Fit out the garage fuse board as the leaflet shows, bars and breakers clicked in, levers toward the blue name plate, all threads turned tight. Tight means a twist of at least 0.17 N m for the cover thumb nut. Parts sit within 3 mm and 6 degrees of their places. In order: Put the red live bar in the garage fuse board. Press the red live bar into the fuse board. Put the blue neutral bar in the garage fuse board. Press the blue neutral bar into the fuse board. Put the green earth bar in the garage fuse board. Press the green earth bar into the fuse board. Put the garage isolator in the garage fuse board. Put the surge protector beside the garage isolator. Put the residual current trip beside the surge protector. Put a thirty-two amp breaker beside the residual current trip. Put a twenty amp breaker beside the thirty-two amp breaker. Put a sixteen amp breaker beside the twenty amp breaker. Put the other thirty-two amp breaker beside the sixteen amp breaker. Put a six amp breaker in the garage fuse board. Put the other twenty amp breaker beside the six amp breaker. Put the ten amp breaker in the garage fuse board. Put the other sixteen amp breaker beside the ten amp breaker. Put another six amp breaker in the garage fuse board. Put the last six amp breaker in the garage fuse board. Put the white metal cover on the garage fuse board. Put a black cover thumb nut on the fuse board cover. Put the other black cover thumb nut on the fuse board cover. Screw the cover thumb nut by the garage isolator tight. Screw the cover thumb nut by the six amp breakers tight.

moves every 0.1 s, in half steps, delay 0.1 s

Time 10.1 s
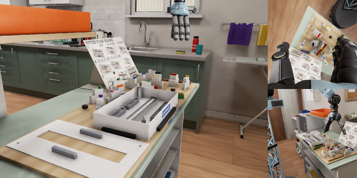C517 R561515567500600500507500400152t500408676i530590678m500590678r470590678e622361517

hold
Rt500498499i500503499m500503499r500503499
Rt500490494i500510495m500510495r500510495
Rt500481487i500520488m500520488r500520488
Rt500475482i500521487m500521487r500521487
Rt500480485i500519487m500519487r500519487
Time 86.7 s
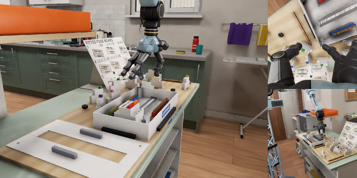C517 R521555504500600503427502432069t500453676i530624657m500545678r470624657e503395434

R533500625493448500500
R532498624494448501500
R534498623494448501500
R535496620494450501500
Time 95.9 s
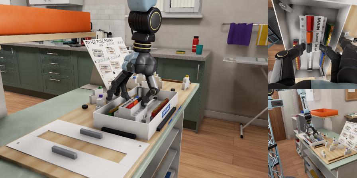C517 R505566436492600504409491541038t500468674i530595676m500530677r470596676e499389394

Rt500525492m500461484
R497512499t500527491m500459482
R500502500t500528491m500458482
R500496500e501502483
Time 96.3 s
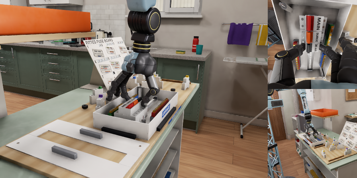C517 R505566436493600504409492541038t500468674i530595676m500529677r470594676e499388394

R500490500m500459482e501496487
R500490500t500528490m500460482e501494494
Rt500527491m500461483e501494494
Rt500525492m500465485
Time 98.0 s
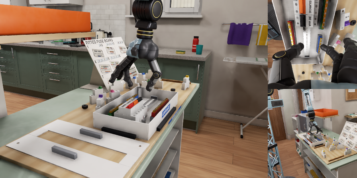C517 R509556462493600503409492541063t500456676i530611667m500542678r470614666e502380417

R522496630499502498500i500513490r500510492e523502616
R522498630e525506607
R519500629501500497500r500505496e526512599
R519500629500502496500i500502498e524520584
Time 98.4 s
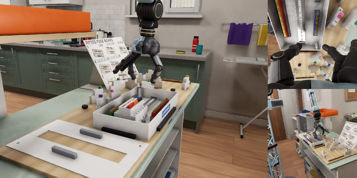C517 R513556488494600503409494542070t500452676i530623658m500545678r470623659e507381439

R519498629e520530570
R521496628r500502498
R521498628500500500500
R519498629499500498500
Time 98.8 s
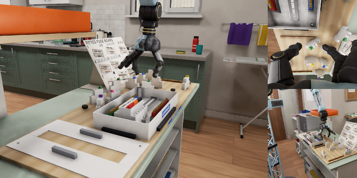C517 R518556514496600502410496543070t500452676i530624657m500545678r470623659e511387453

R519498629r500503497
R519498629
R521500628502502499500
R522498630e536548565
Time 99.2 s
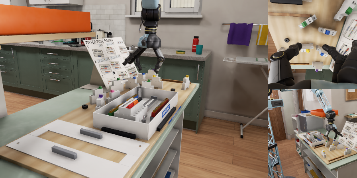C517 R522555540498600501410498543070t500452676i530625657m500545678r470622659e516398465

R519498629499502498500e543550570
R522496630
R521498628
R521502621503500501500
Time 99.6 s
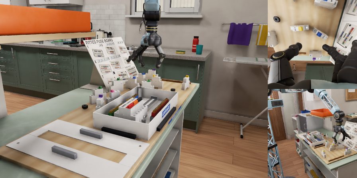C517 R526555566499600500410500544070t500452676i530625657m500545678r470622659e525410479

R518504609502500499500
R516512589
R511522566
R507526541
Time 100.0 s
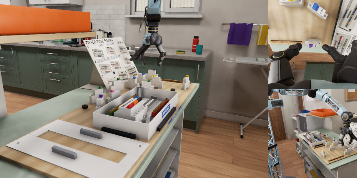C517 R529558585501600499410501543070t500452676i530625657m500545678r470622659e536423490

R502524518
R498516504
R499508498
hold
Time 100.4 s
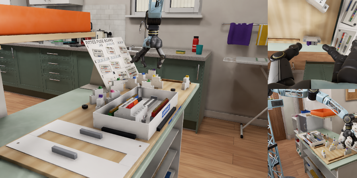C517 R529561587500600500410500544070t500452676i530625657m500545678r470622659e539427492

hold
hold
hold
R502510499500502500500t500503500m500497500r500502498
R502520499t500507500m500493500
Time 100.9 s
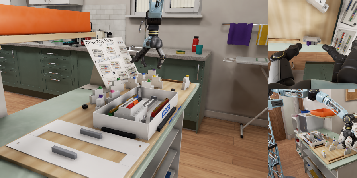C517 R529561587500600500410500544070t500452676i530625657m500545678r470622659e539427491

R504534500t500510500m500490500
R503538501t500512500m500489500r500503497e517528508
R503534498t500512500m500489500
R500520500500500500500t500506499i500498502m500490498r500502498
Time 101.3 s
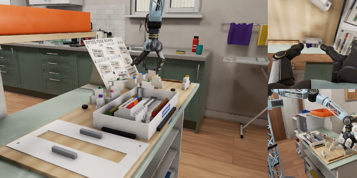C517 R530568587500600500410500544049t500463676i530625657m500534678r470621660e542432493

R499510498t500500501i500500501m500500501r500504497
Rt500507498i500498502m500489497r500503497
Rt500519495i500493506m500473491r500499500
Rt500529489m500459481r500493506
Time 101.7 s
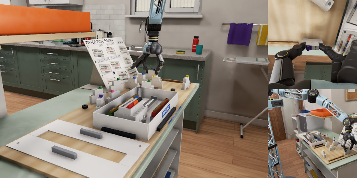C517 R530570587500600500410500544040t500466675i530623658m500530677r470623659e542434493

Ri500492506m500459481r500492506
Rt500527490i500492506m500460482r500492506
Rt500525491i500492506m500461484r500492506
Ri500492505m500462485r500492505
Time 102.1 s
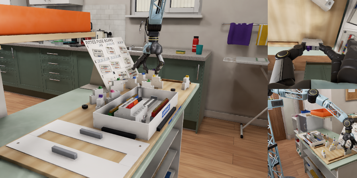C517 R530570587500600500410500544038t500468675i530613666m500530677r470613666e542434493

Rt500524492i500492505m500463485r500492505
R500492500i500492505m500464485r500492505
R500482500t500523492i500492505m500465486r500492505
R501460497
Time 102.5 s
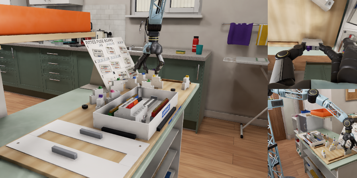C517 R530569587500600500410500544038t500468675i530604672m500530677r470604672e542433493

R499436491r500497502
R495416477t500522493i500499500r500499500
R491410456
R489422429
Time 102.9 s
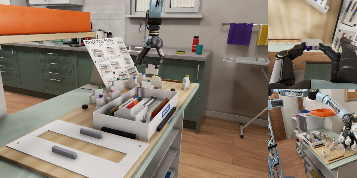C517 R530556584500600500410500544038t500468675i530599675m500530677r470599675e534418488

R484440406i500497501r500498501
R483466386e442418430
R481486375e448428429
R481498371498498497500i500498501m500466487r500498501e453442428
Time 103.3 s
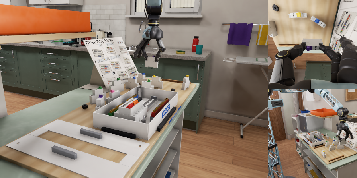C517 R527546565499600501410499544038t500468675i530596676m500530677r470597676e522400475

R481502371
R480502369
R479502369
R479502372
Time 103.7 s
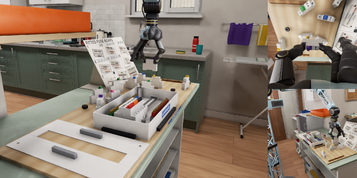C517 R523546539500600501410500544038t500468675i530595676m500530677r470596676e514390459

R480502373e475458433
R480500373498498501500e480458437
R482500372e480462434
R481502371e481468432
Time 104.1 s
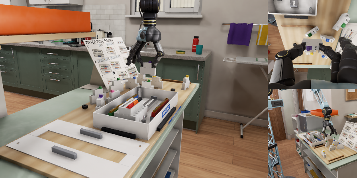C517 R519546514499600501410499543038t500468675i530595676m500530677r470596676e509382446

R481502371e483464428
R481502371499498498500e485468427
R482502372
R480500373
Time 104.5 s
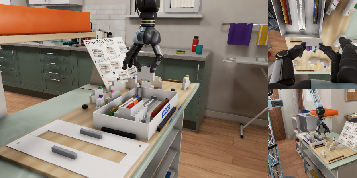C517 R515547489500600501409500542038t500468675i530595676m500530677r470596676e506375431

R482502372
R481504375
R484508376
R484516387
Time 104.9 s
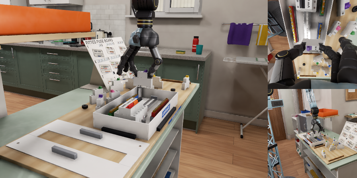C517 R511548463500600501409500542038t500468675i530595676m500530677r470596676e504371416

R485530401499498498500
R489542429
R493550459
R498544482498500501500
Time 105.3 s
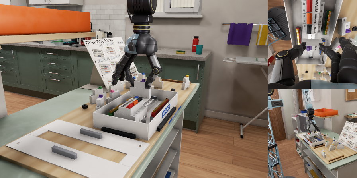C517 R508554445501600501409501542038t500468675i530595676m500530677r470596676e502377407

R500532496
R500516500
hold
hold
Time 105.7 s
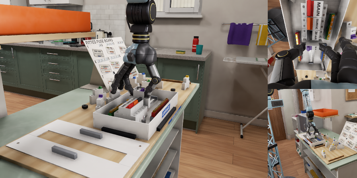C517 R508560444501600500409501542038t500468675i530595676m500530677r470596676e501381406

hold
hold
R500500500
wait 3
R504506491503500505500
R504514483505500511500
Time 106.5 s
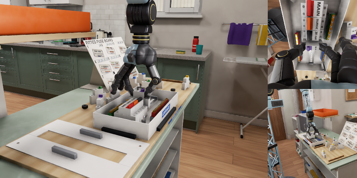C517 R508560444500600500409500542038t500468675i530595676m500530677r470596676e500382404

R507518481506500513500
R506518491505500511500
R504516500
R500516500502500503500
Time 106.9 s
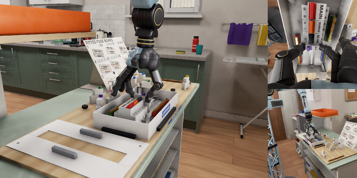C517 R509564442493600503409492542038t500468675i530595676m500530677r470596676e499391392

R494510501500500500500
R493506500498500497500
R492504503495500492500
R492506505494500487500
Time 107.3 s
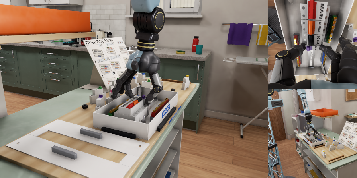C517 R508566442494600503409493542038t500468675i530595676m500530677r470596676e499390397

R493508504
R497516502
R499522498
R497526499
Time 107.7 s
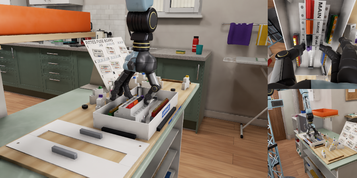C517 R508567442499600501409499542038t500468675i530595676m500530677r470596676e499388405

R498526501
Rt500524492m500462485
R500514500t500526491m500460483
R500504500t500527491m500459482
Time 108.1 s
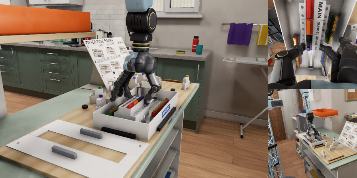C517 R508567442500600500409500542038t500468674i530595676m500530677r470596676e500387407

R500496500
R500492500
R500492500
hold
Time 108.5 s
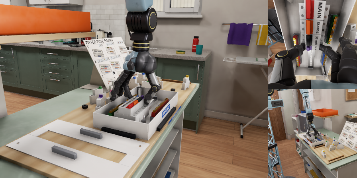C517 R508566442499600501409499542038t500468675i530595676m500530677r470596676e500387405

Rt500526491m500461483
Rt500525492m500463485
hold
Rt500512496m500481494
R500498500t500500499m500499500
R500492500m500500499
R501482502t500500499m500501500
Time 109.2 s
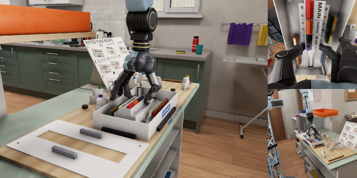C517 R507566442499600501409499542042t500466675i530595676m500531678r470596676e500387405

R500470514e506470513
R498462534500502500500t500499500m500501500e509462530
R497462563t500496500i500502499m500505500r500502499
R493472591501504502500t500491501i500516492m500509500r500515492
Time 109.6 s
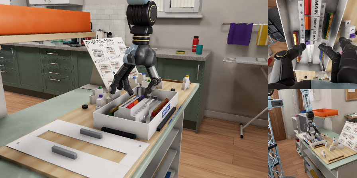C517 R507559448498600501409498542045t500465675i530595676m500533678r470596676e501380411

R492482611501506502500t500489501i500519489m500511500r500520487e514488586
R491490619502506503500t500490501i500516490m500509500r500519487e515500588
R490494620502506503500i500512491m500506500r500514489e515508585
R491496621502506503500i500512491r500510492e514514576
